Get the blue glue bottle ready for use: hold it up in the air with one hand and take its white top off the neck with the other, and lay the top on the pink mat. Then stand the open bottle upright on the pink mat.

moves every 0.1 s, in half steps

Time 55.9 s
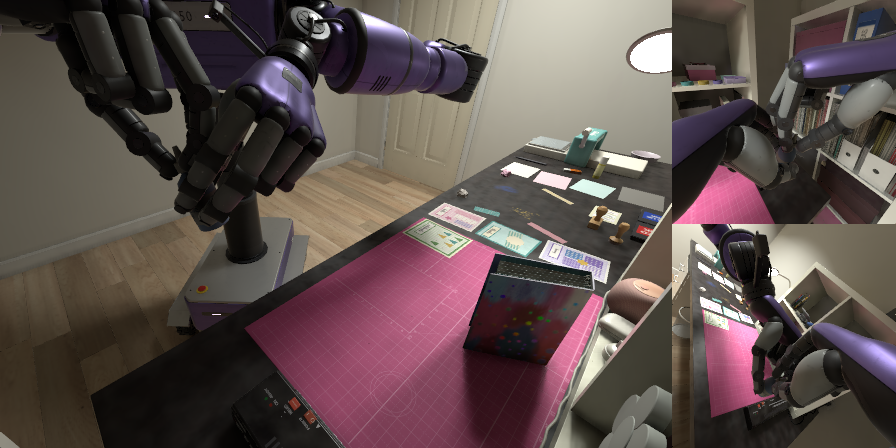C533 R450536342532593484595468506008t527562717i542594719m510599719r483576598l462573589e305496426 L455549340447573457459522588035t527449718i542391719m510386720r483425599l462426589e578525476

R502498503493478504500
R499498503494484506500
R500498504496486505500
R503498505495484503500e573490507
R500500504493484504500
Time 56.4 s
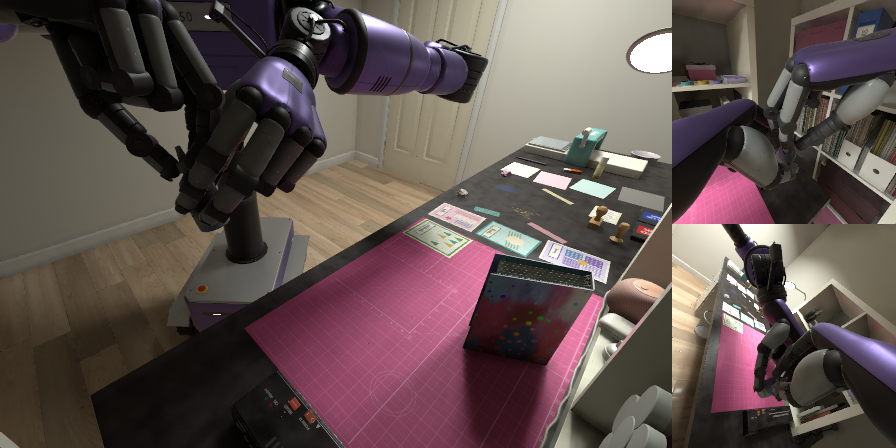C533 R451536342533593485593471524008t526562717i542594719m510599719r483576598l462573589e315496426 L455550340447573457459522588034t527449718i542391719m510386720r483425599l462426589e578525476

R497498504494484506500
R498496505494484506500e585476516 Lt500478494m500513495r499499499
R499496507494484506500
R498498505494486506500
R498498508494484506500
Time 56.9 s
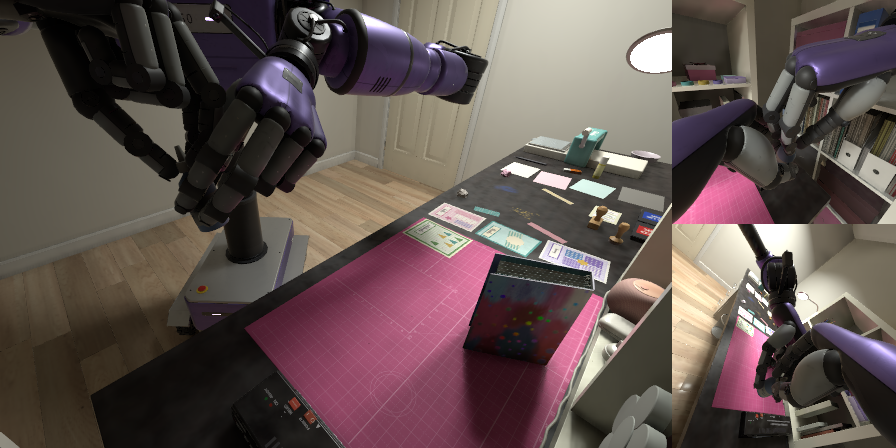C533 R450536342533593485588475540008t527562717i542594719m510599719r483576598l462573589e326491428 L455549340447573457459522588034t526449718i542391719m511386720r482425598l462426589e578526475

R496500514494484506500t498512497i499497499
hold
R497500515497498504500
hold
hold
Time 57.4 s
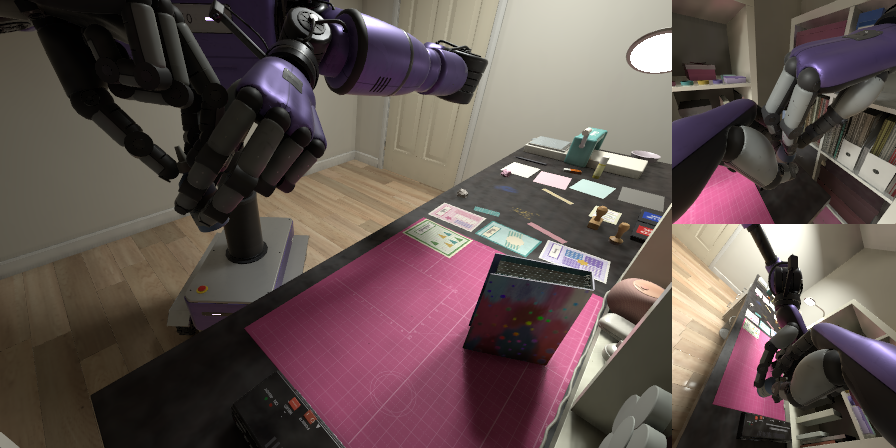C533 R451536342533593486586477546008t526562718i542594719m510599719r483576598l462573589e336488431 L455550340447573457459522588034t526449717i542391719m511386720r482425598l462426589e578526475

Rt498509497i499498499m500493497
Rt499503499i500499500m500498499
Rt500499500i500501500m500501500l500500501
Rt500498500i500502500m500502500l500500501
Rt500497500i500503500m500503500l501500500
Rt500496500i500504500m500504500l501500500
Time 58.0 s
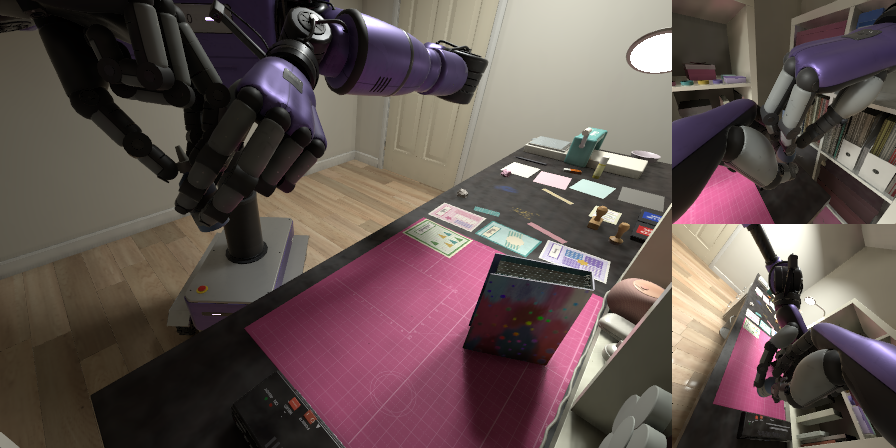C533 R451536342532594485586478546013t526559718i542597720m510602719r483576598l461573589e336488431 L455550340447573457459522588034t526449718i542391719m511386720r482425598l462426589e578526475

Rt500489500i501517500m500511500r500496505l501497506
Rt500492500i501518500m500509500r500498505l501498505
Rt500497500i499510500r500497511l501497510
Ri499501500m501501500r500498506l501499506
Ri499498500r500499504l501500505
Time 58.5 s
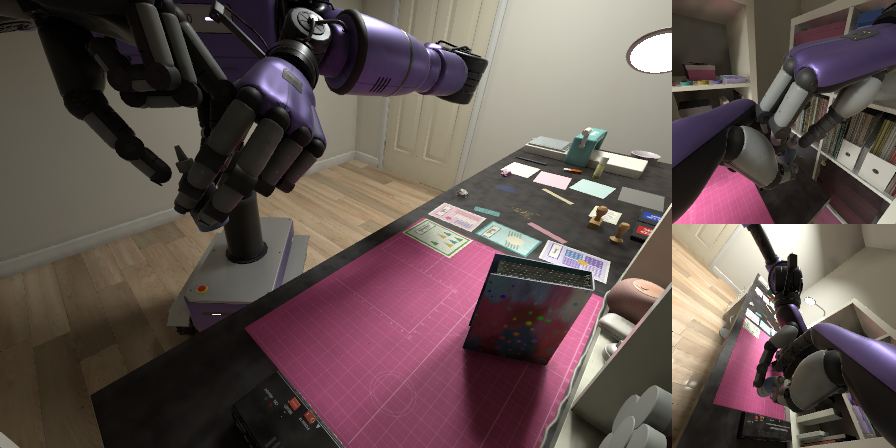C533 R451536342532594485586478546035t526551718i542613719m511612720r483571609l462569599e336488431 L455550340447573457459523588034t526449718i542391719m511386720r482425598l462426589e578526475

Rr500500504l501500503
Ri500499500l501500503
Rr500500504l501500503
Rr500499503l501499502
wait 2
Rr500500501
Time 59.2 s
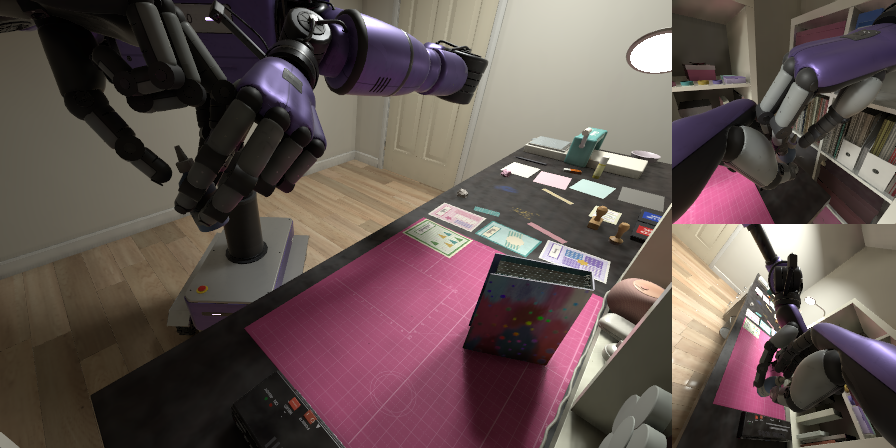C533 R451536342532594485586478546034t526552718i542612719m511612719r483570615l463568604e336488431 L455550340447573457459523588034t526449718i542391719m511386720r482425598l462426589e578526475

hold
R494498510500508500500
R496498509503514498500
R495496507504518495500e486528492
R497494506503518494500e483532491
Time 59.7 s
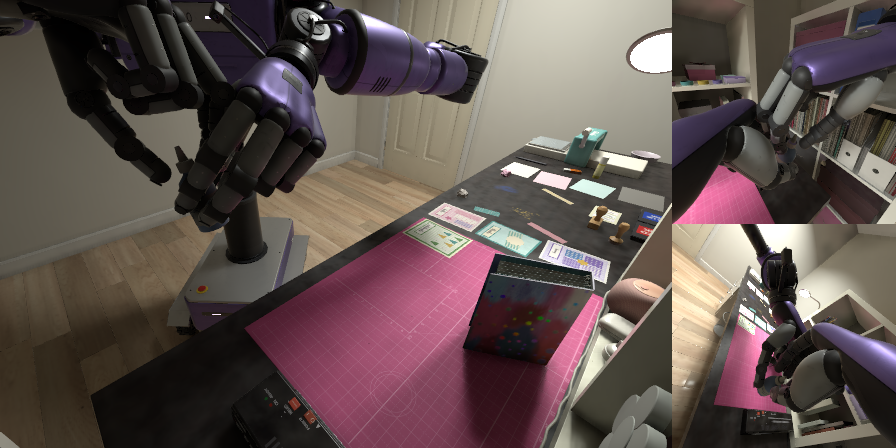C533 R451536342531594484590476536033t526552718i542611719m511612719r483570615l463568604e328491429 L455549340447573457459523588034t526449718i542391719m511386720r482425598l462426589e578525476

R498496508503516494500
R497500506506516494500
R498498501506516494500
R497496502505516493500
R498494505505516493500
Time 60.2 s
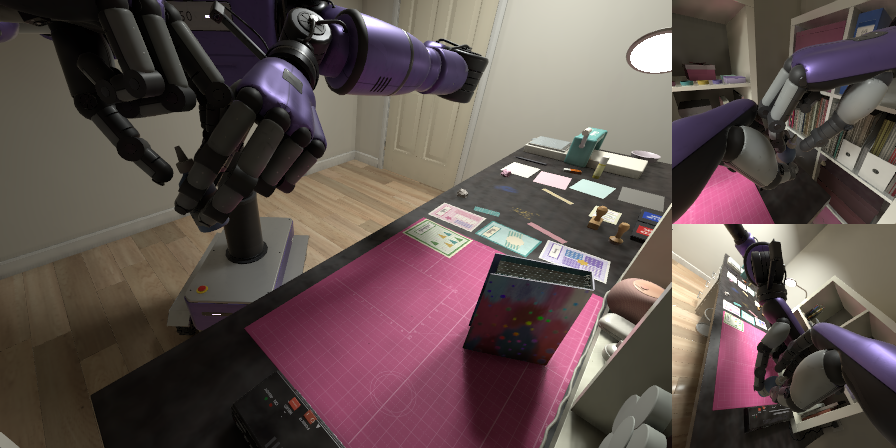C533 R451536342531594484594472519033t526552718i542611719m511612719r483570615l463568604e316495427 L455550340447573457459522588034t526449718i542391719m511386720r482425598l462426589e578525476

R497494504504516495500
R499496503504516495500m499500500e496508497
R498496501506516494500
R497496499508524493500
R496492497511536491500
